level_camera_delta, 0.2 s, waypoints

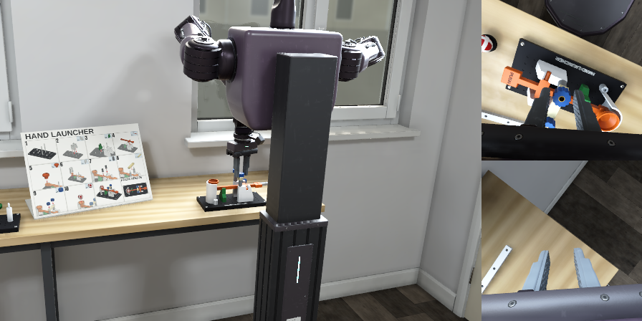R 266 536 1860, 17 93 33, 89 0 -46, 31. L 30 579 1701, 0 100 0, -78 0 -62, 30. Base. Camera 709, 1 30 95, 100 -5 0

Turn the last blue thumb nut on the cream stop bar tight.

R500500500 L500500500500476500500 B500500500
